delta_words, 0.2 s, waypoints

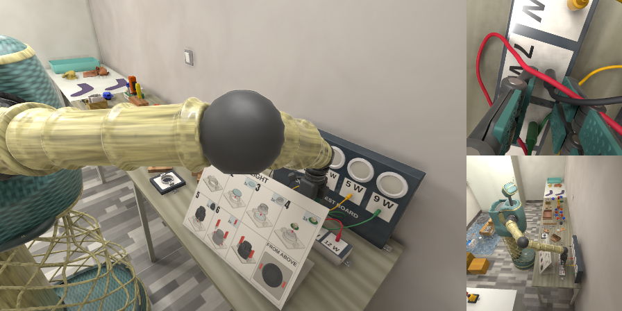R 284 613 619, 3 100 -4, 77 1 64, 26. Base. Camera 685, 2 53 85, 100 -4 0

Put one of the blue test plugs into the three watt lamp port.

R right 2 up 12 near 5 tipaway 0 close 3 B500500500
